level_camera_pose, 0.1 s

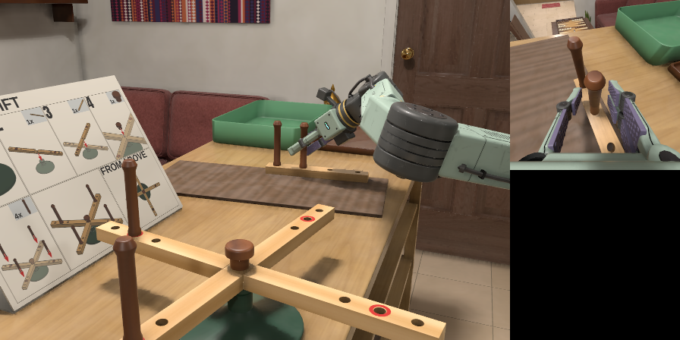R 112 322 1187, -60 61 52, 66 0 75, 44. Base. Camera 400, 0 31 95, 100 0 0
R528581547440561552566500575044 B500500500

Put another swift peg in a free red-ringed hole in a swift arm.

R528580547440561552566500575004
